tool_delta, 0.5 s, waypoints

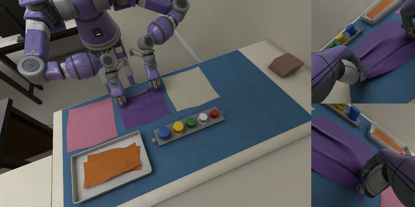R -237 660 456, 0 100 -1, 26 -1 -97, 20, tips 16 33 123, 21 65 125, 4 70 125, -12 65 121. L -75 634 527, 1 100 0, -25 1 97, 0, tips 14 -53 121, 21 -64 125, 4 -65 124, -12 -62 122. Base. Camera 674, -7 84 53, 100 9 0

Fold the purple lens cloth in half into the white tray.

R500498504501500500489t500505499i500497499m500493499r500497500 L500500500t503492496i500508498m500501500r500500500 B500500500
